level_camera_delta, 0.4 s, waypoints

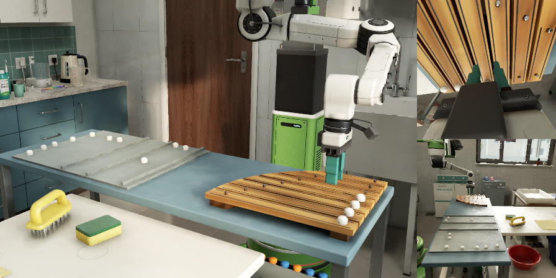R 323 394 1065, 0 100 0, 55 0 84, 33. Base. Camera 470, 0 27 96, 100 0 0

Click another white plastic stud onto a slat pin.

R386500601500500500500 B500500500
